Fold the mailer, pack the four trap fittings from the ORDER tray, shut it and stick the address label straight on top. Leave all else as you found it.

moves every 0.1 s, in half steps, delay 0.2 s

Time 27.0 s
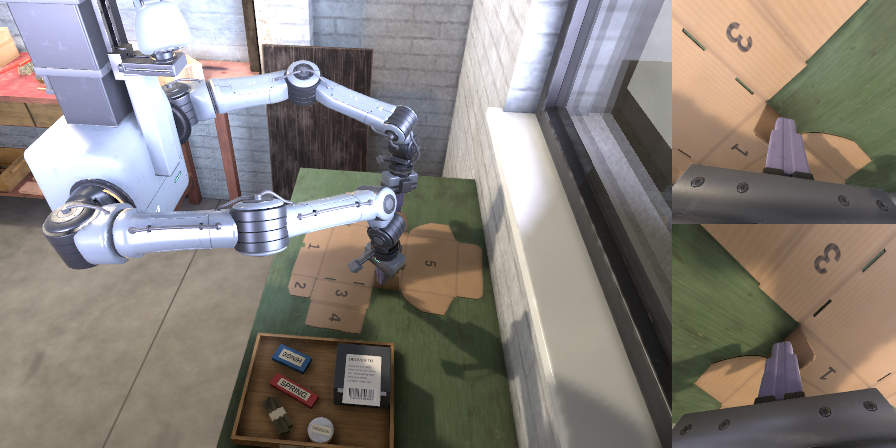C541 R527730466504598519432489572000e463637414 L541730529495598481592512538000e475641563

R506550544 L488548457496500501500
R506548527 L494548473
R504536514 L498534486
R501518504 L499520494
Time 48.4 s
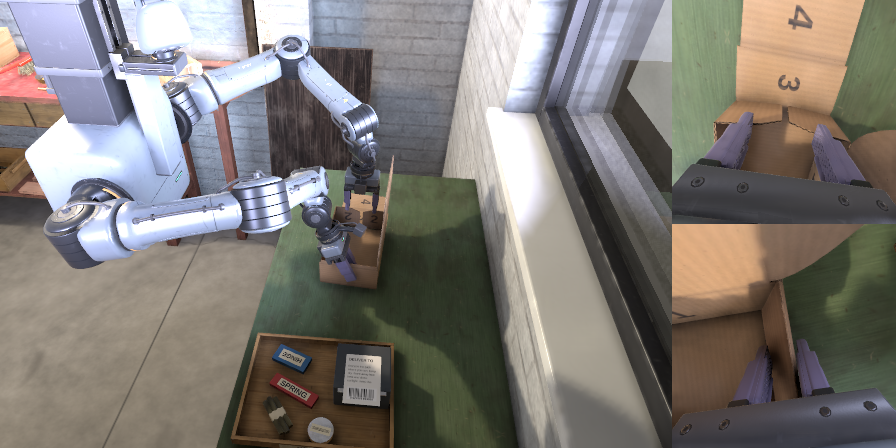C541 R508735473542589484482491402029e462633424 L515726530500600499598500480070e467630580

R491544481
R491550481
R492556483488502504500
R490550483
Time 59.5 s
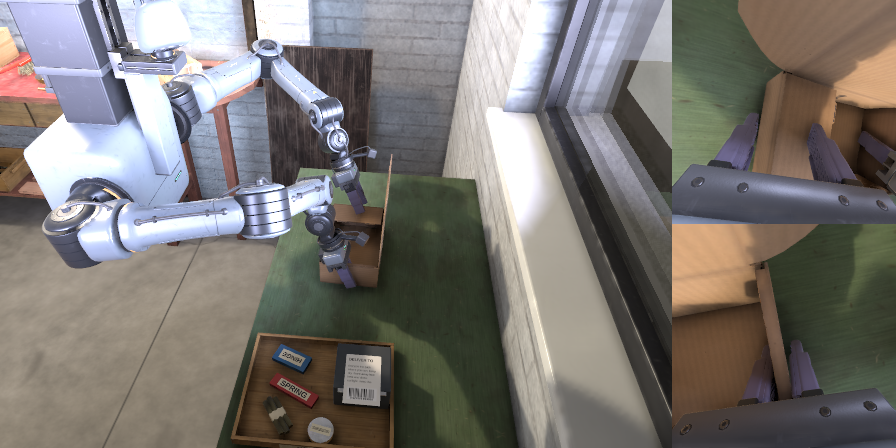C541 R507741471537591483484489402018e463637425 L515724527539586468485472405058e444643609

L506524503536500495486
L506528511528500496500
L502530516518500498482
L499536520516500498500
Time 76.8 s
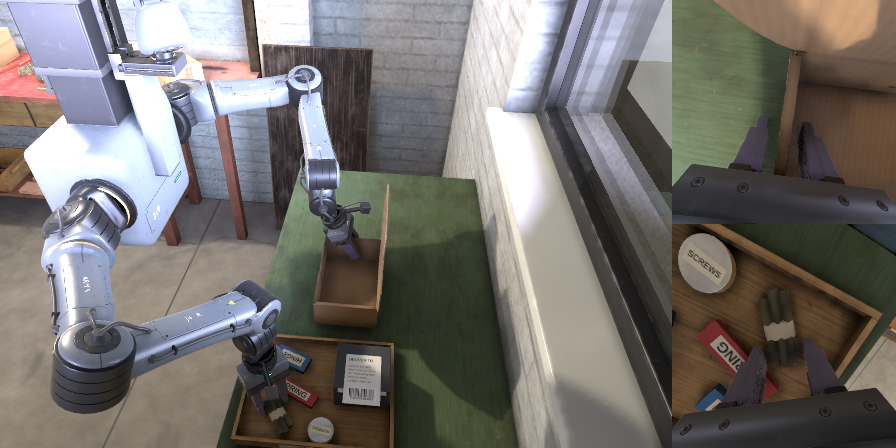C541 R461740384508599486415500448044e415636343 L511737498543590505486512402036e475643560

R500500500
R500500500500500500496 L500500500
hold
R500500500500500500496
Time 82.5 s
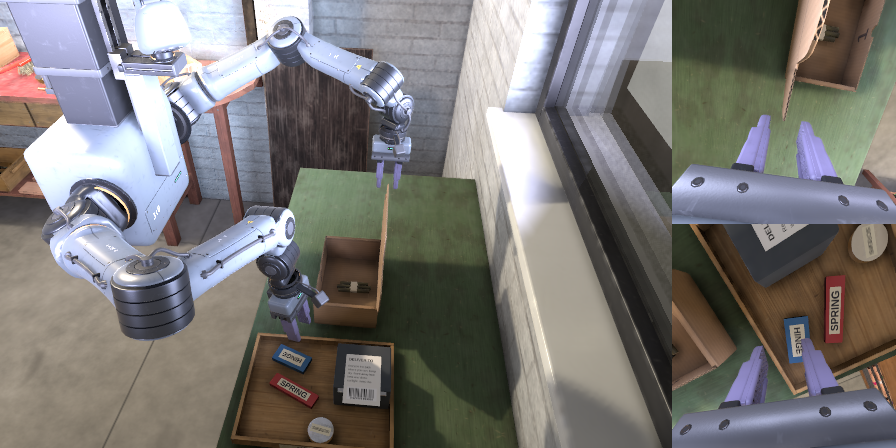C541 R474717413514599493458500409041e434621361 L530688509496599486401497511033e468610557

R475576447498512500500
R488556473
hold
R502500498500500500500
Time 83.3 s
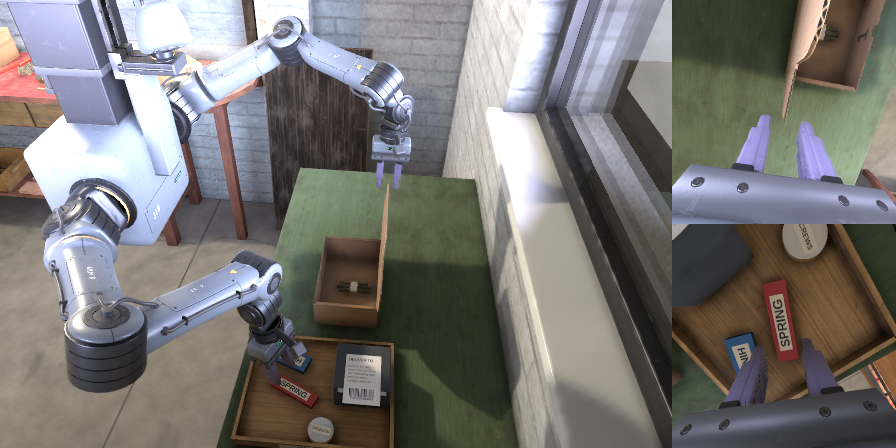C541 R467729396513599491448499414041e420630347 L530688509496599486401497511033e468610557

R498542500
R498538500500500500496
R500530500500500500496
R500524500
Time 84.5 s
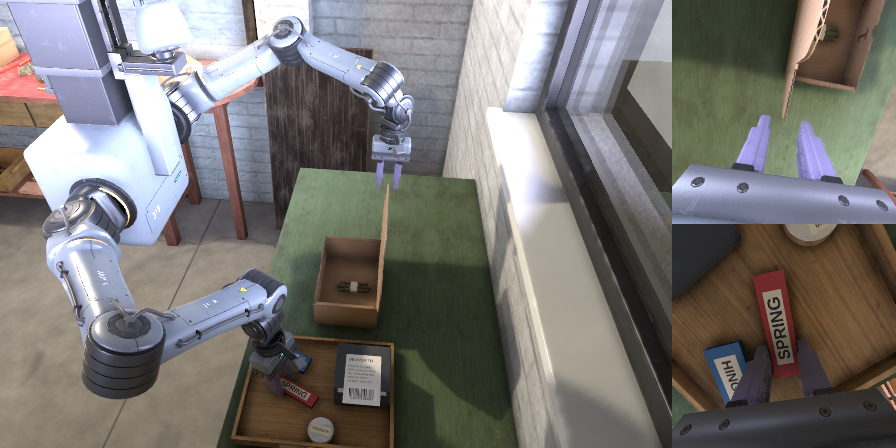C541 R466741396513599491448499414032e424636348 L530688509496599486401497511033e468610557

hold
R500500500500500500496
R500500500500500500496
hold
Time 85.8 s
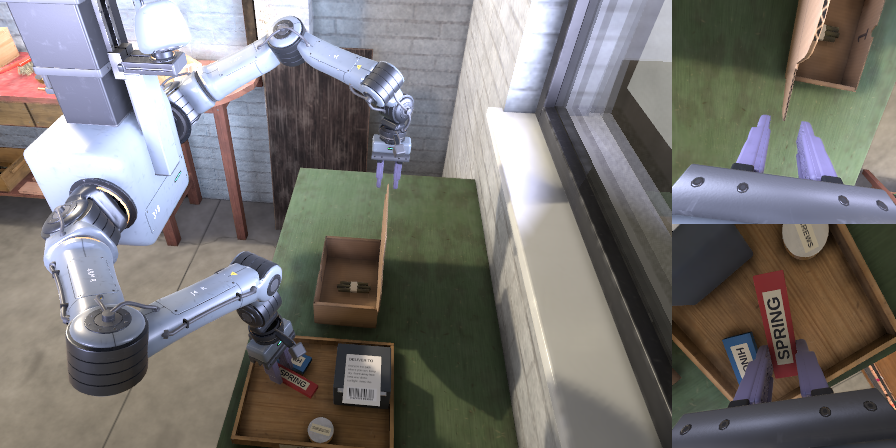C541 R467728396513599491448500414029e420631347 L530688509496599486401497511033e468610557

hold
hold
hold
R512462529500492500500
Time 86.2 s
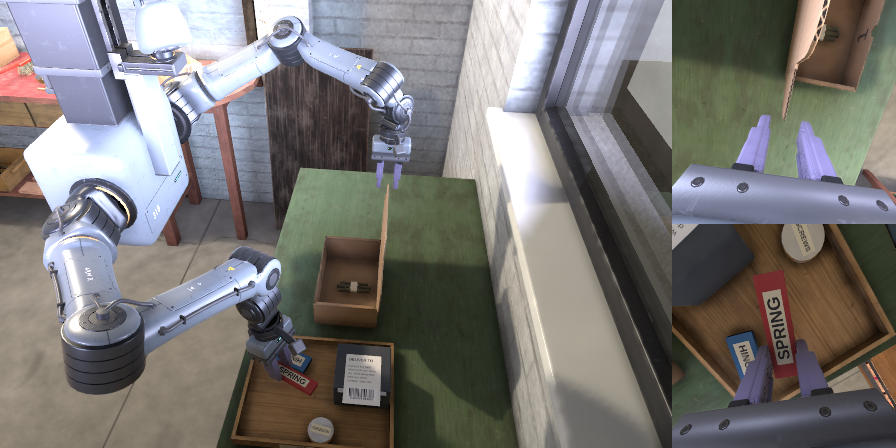C541 R466727396513599491448499414029e420630347 L530688509496599486401497511033e468610557

R524430559500482500500e533452532
R536448588500480500500e562452558
R543484607500480500500e585470577
R549500618500478500500e589482587
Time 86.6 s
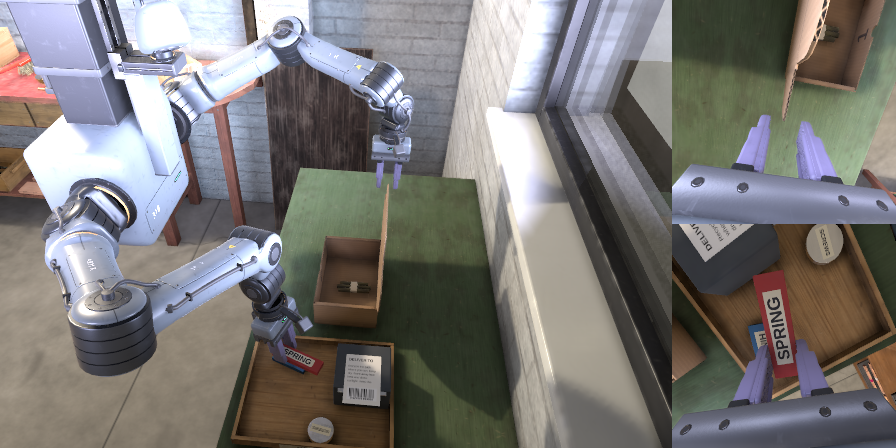C541 R470717405514599492456499410029e423625350 L530688509496599486401497511033e468610557

R549500618502478500500e580488594
R549500618502478500500
R548502616502478500500
R548502616502478498500
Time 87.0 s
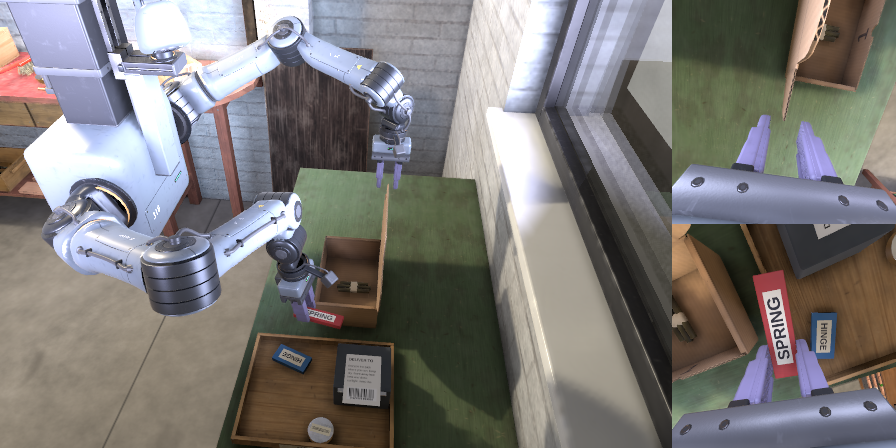C541 R481717430514599495471499404029e442620369 L530688509496599486401497511033e468610557

R546500617500480498500
R546500617500486500500e540502612
R548502616502492500500e530504613
R548516611502496498500
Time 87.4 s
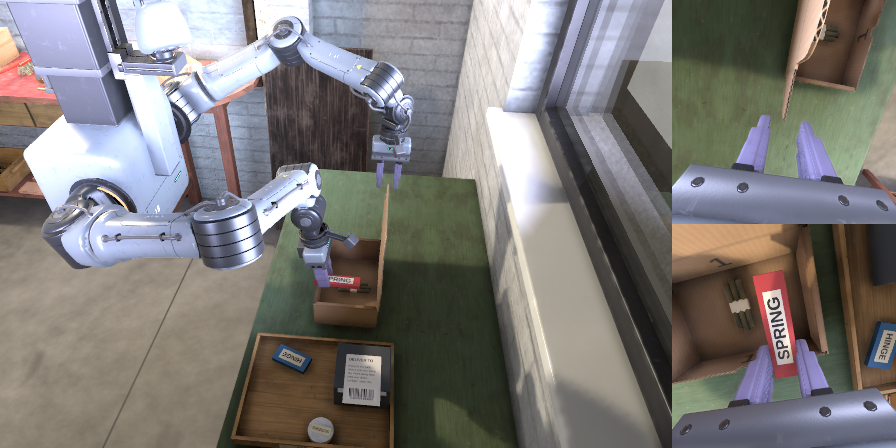C541 R491717457515599497486499401029e455621392 L530688509496599486401497511033e468610557

R542538599
R531576560
R517604522
R506592501
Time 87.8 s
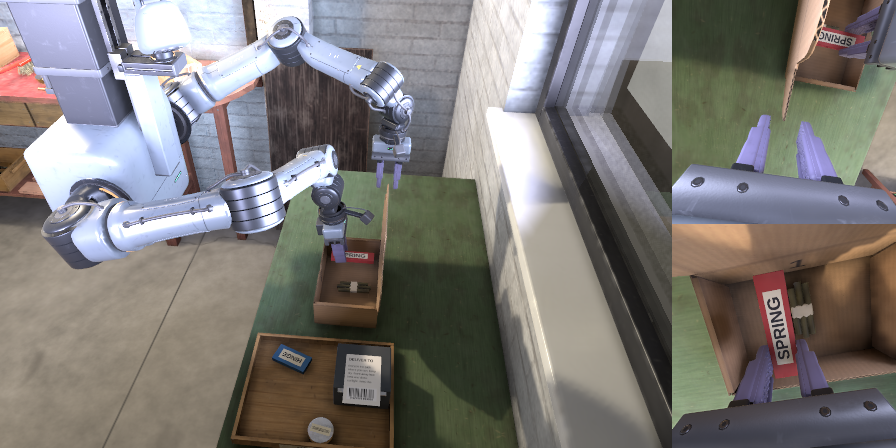C541 R501723480515599498489500401029e461625417 L530688510496599486401497511033e468610557

R503560495500500500510
R501534496500500500508
R502518498
R500508498
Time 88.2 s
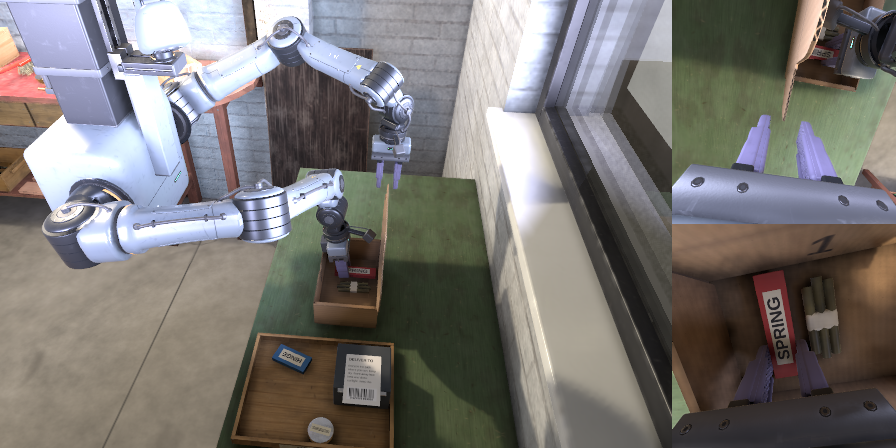C541 R502740481515599498489500401029e463637423 L530688509496599486401497511033e468610557

hold
hold
hold
hold
hold
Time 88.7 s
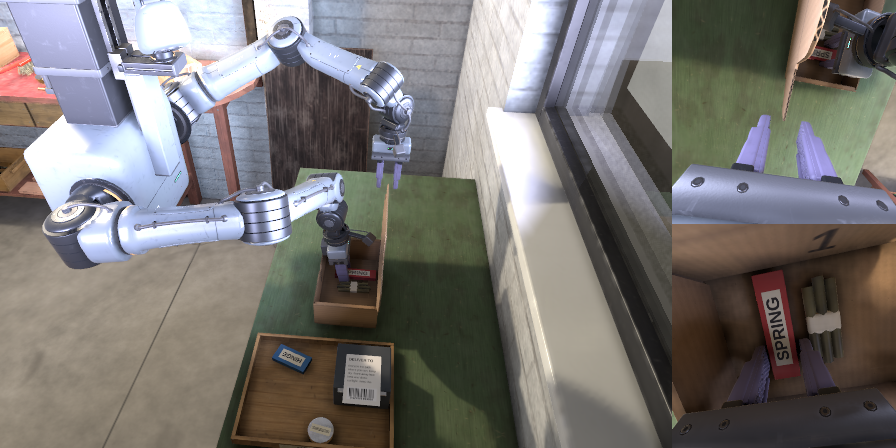C541 R502742480515599498489500401037e463639423 L530688509496599486401497511033e468610557

hold
hold
hold
R498500500
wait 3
R498442500
R493386495e489420479
R484378472500504500500e486418458
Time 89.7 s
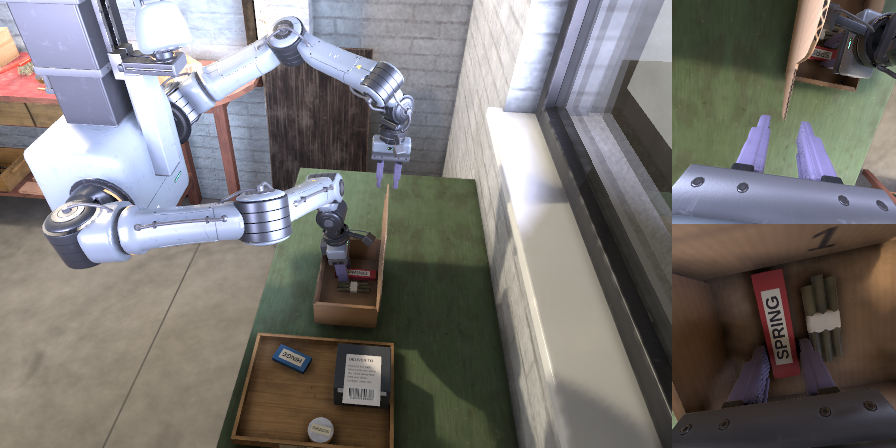C541 R502742480515599498489500401037e463639423 L530688509496599486401497511033e468610557

R466404444500510500507e482436430
R450448412500514500500e481462406
R440484389498516500515e477480388
R437500379500518502500e468490385
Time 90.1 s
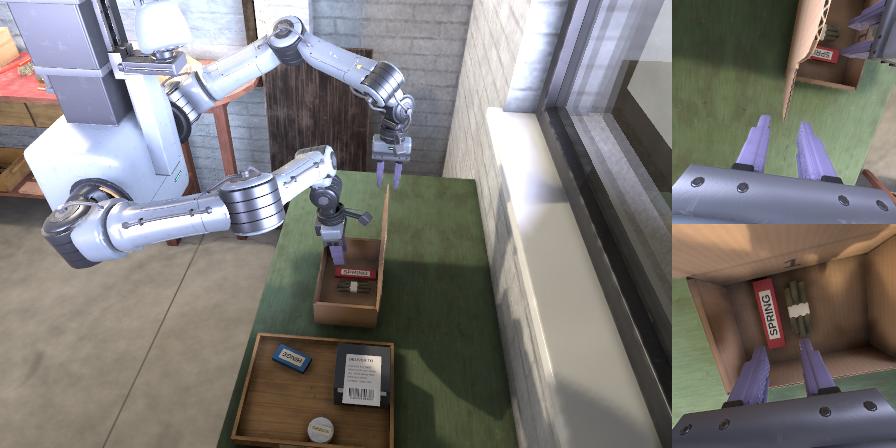C541 R498719474516599498486500401037e460623413 L530688510496599486401497511033e468610557

R437504379500520502516e458490387
R437504379500518500500e448476398
R435504380500518502500e438476400
R435504382498518502500
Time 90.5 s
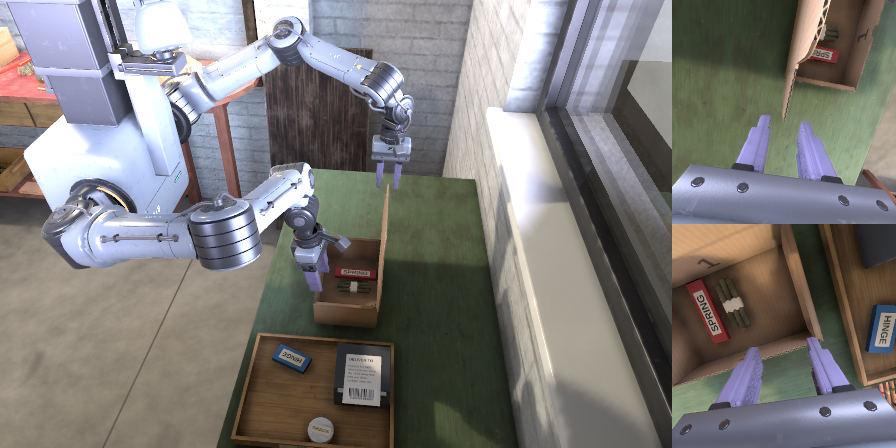C541 R485717449515599496472500404053e453620388 L530688509496599486401497511033e468610557

R438512385498518502500
R451546410500516500500
R467578436500512500500
R484558470
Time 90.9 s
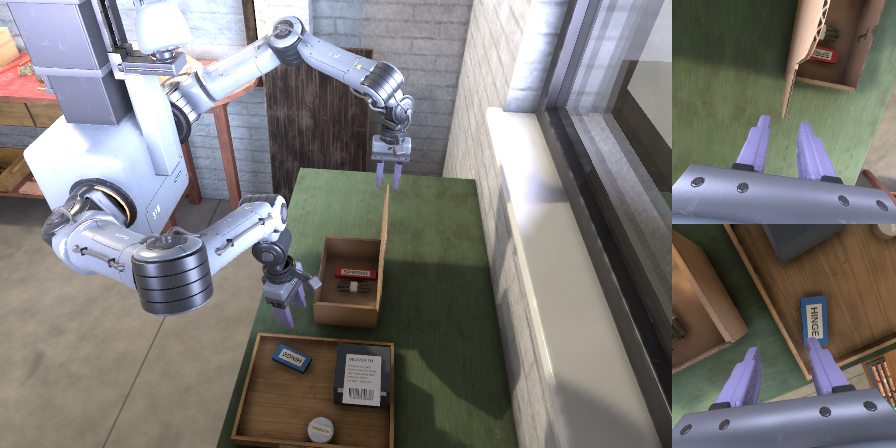C541 R470718423514599494460500409053e438618365 L530688509496599486401497511033e468610557

R495520491498502500500
hold
hold
R502518500
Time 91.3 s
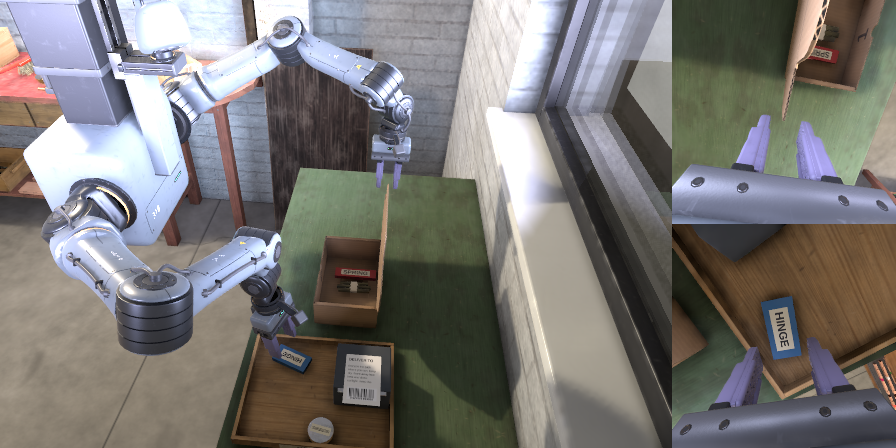C541 R466729414514599493454500411053e434626358 L530688509496599486401497511033e468610557

R506538497
R504544497
R502538500500500500496
R500530500
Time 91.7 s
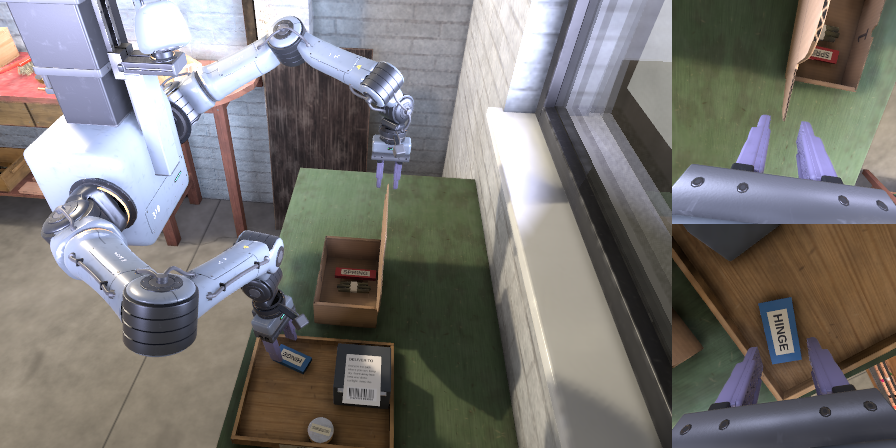C541 R466733414514599492454499411053e436629359 L530688509496599486401497511033e468610557

R500524500
R500514500
hold
R500500500500500500496
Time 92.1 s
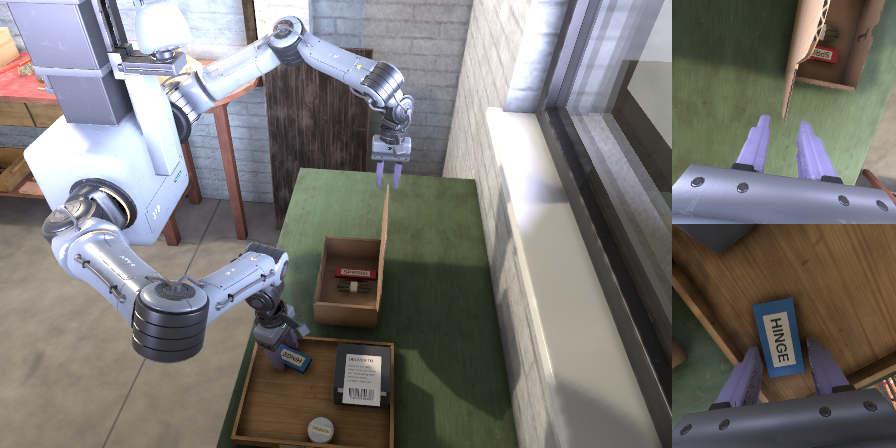C541 R467741414514599492454499411053e438633360 L530688509496599486401497511033e468610557

hold
R500500500500500500496
hold
R500500500500500500496
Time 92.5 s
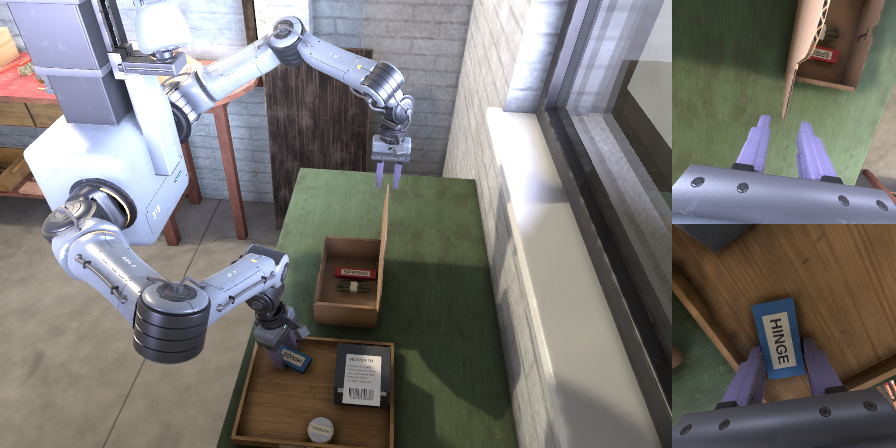C541 R466741414514599492454500411045e438634360 L530688509496599486401497511033e468610557

hold
R500500500500500500496
R500490500500498500500
R500444500500496500500
R503396504500492500506
R521388523500484500500
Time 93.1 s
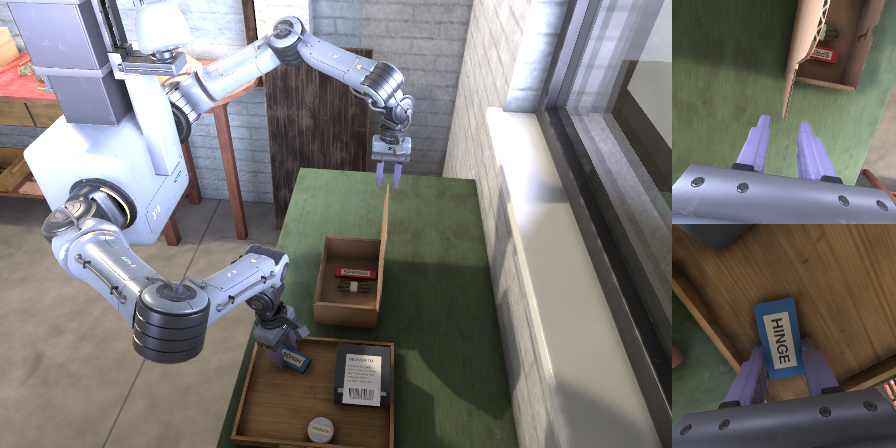C541 R466740414514599493455500411041e437633360 L530688509496599486401497511033e468610557

R539408549500478500500
R561448578500474500500e545460564
R576484597500472500500e567478588
R581498604500472500500e568494596
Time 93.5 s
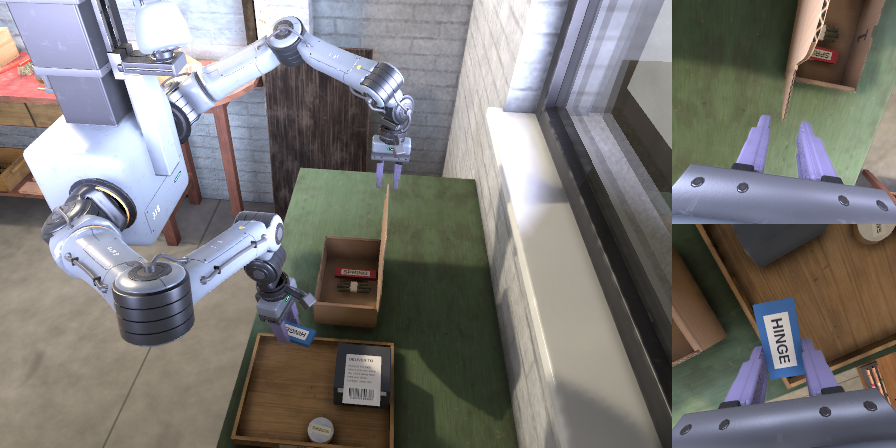C541 R471719419515599494465500406041e435622361 L530688509496599486401497511033e468610557

R581504602500476500500e562506596
R578516598502484500500e554512598
R571536589502490498500
R548576556
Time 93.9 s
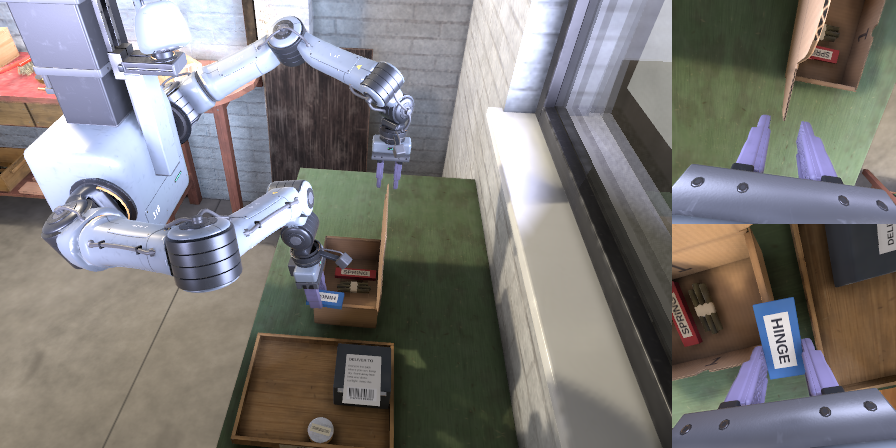C541 R488717441515599497485499401041e450619382 L530688509496599486401497511033e468610557

R523606521
R508594501
R503562495500502498510
R501534496500500500508
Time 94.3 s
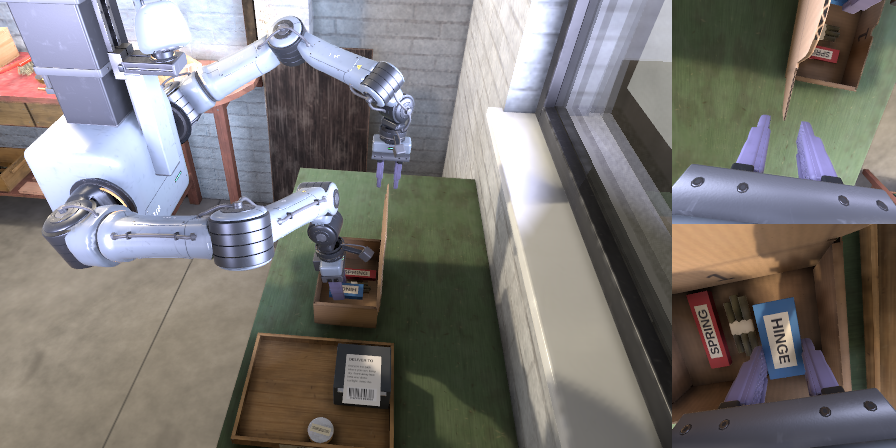C541 R499732455515599498489500401041e459629397 L530688510496599486401497511033e468610557

R500518498500500500500
R500506498
R500502498
hold
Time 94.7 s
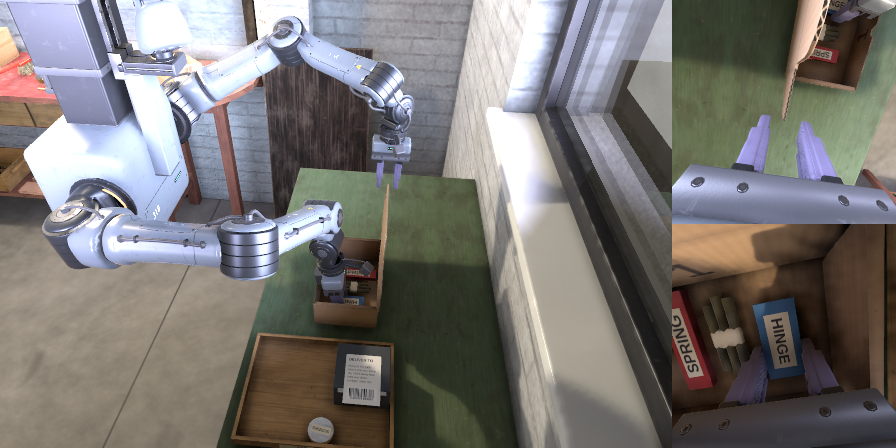C541 R499742454515599498489500401043e460636398 L530688509496599486401497511033e468610557

hold
hold
hold
R498444500
R495390497500502500500e481426480
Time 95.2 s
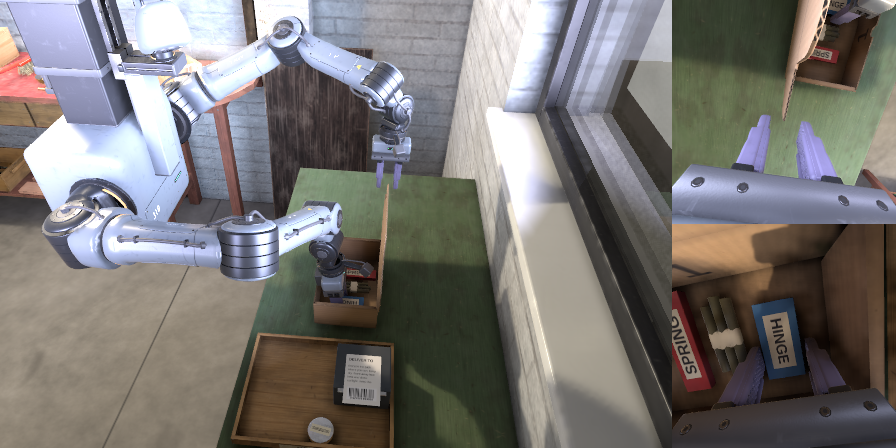C541 R499742454516599498489500401049e460636398 L530688509496599486401497511033e468610557

R494382473500510500500
R488404445500524502504
R484444411500542502500
R484480383500556500509
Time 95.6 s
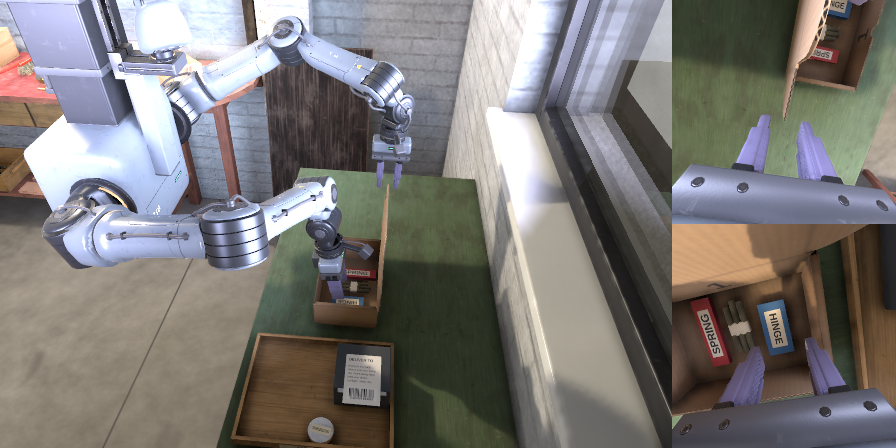C541 R498721450516599497483500401049e456624394 L530688510496599486401497511033e468610557

R482500371500562500500e459502421
R484502371500564500513
R485502373500564500500e452500432
R484504371498564502500e452492442
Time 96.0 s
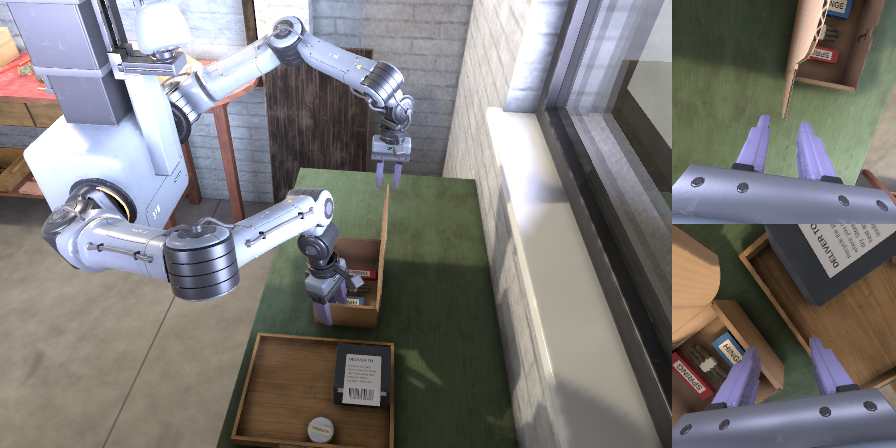C541 R494717424513599492444500417063e447621377 L530688509496599486401497511033e468610557

R484502371498562502500e452496448
R485502373500562500500e448506445
R483504373500564500500e448514447
R483512377498562500500e458522455
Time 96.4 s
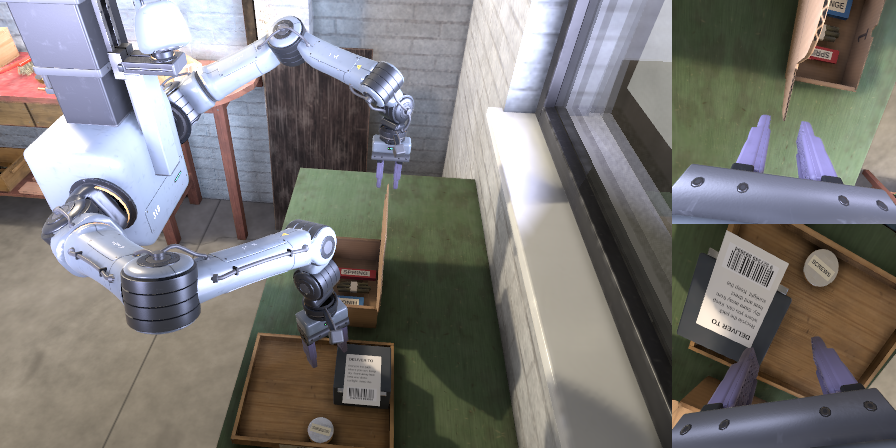C541 R491717396507599486412500453063e436621363 L530688509496599486401497511033e468610557

R489546405498552500500e478532471
R493578436500538500500e498540486
R496558468500522500500
R499518490
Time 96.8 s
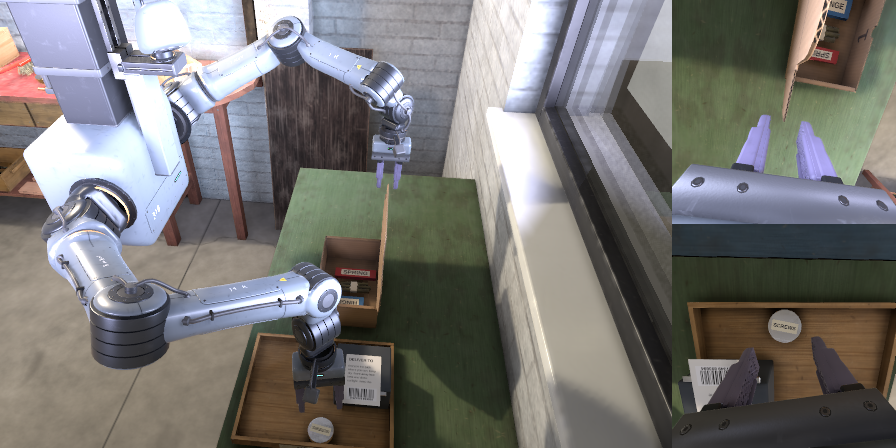C541 R488724372500599485400500495063e428626353 L530688509496599486401497511033e468610557

hold
hold
hold
hold
R500520502510510499500
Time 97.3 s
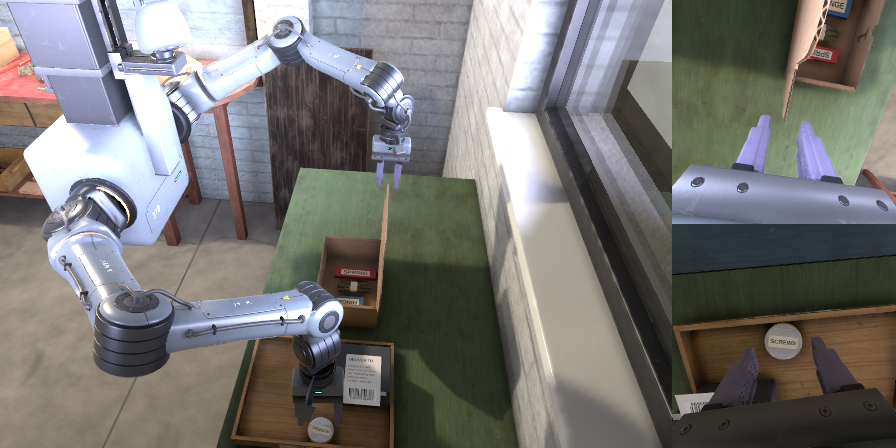C541 R487729370500599485400500501063e428629352 L530688509496599486401497511033e468610557

R500540502518522498500
R500546500520526499500
R500538502518522498496
R500530500510512499500
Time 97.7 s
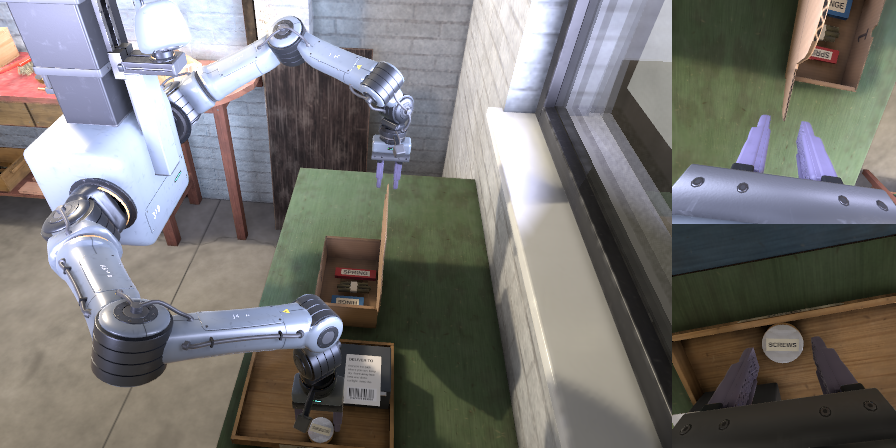C541 R487735370499600493401500512063e427632351 L530688509496599486401497511033e468610557

R500524500
R500514502
R500504500500500498496
hold
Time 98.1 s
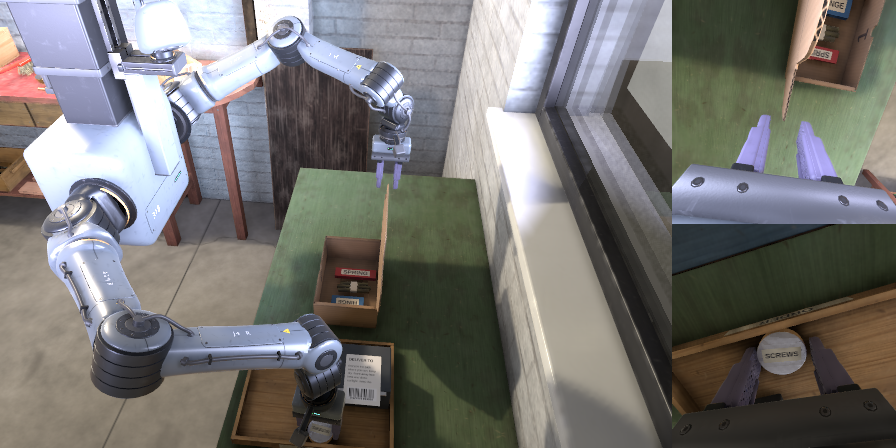C541 R487741370499600500402499519059e426637349 L530688509496599486401497511033e468610557

R500500500500500500496
hold
R500500500500500500496
hold
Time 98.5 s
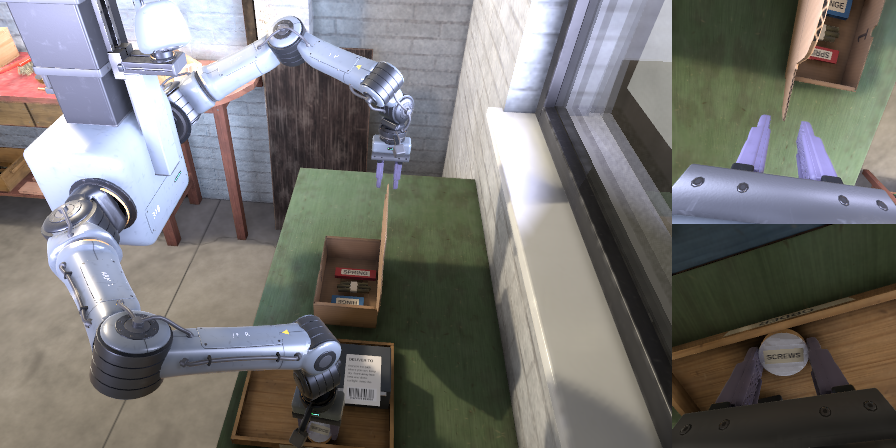C541 R488741370500600500402500520053e426637349 L530688509496599486401497511033e468610557

R500500500500500500496
hold
R500492500
R498448500
R498400502e477452493
R502380512
R502390530500498502500
